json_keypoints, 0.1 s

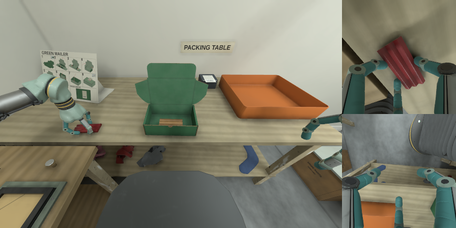R 255 -398 190, 1 0 -100, 43 91 0, 88, tips 0 -53 147, 45 26 147, -45 26 147. L 482 430 14, 0 0 -100, 100 5 0, 59, tips 0 44 144, 27 -21 143, -27 -20 143. Base. Head 0 42. Camera 107 0 457, 74 0 -67, 0 -100 0
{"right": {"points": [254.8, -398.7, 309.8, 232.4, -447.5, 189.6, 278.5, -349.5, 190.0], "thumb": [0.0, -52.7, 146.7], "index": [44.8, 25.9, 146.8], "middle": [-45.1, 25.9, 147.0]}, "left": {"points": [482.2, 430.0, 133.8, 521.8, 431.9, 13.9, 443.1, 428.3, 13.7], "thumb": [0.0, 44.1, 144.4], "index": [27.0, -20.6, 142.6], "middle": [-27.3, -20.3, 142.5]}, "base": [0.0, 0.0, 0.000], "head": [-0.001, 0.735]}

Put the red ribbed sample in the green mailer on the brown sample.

{"right": {"points": [277.4, -391.7, 310.4, 264.9, -437.8, 187.6, 303.1, -336.2, 193.7], "thumb": [0.0, -52.9, 146.8], "index": [44.9, 26.2, 146.8], "middle": [-45.4, 26.0, 147.0]}, "left": {"points": [482.1, 430.1, 151.6, 514.2, 431.6, 31.6, 450.4, 428.6, 31.5], "thumb": [0.0, 28.0, 140.3], "index": [25.0, -8.6, 140.7], "middle": [-24.3, -8.3, 140.5]}, "base": [0.1, 0.0, 0.000], "head": [0.002, 0.735]}
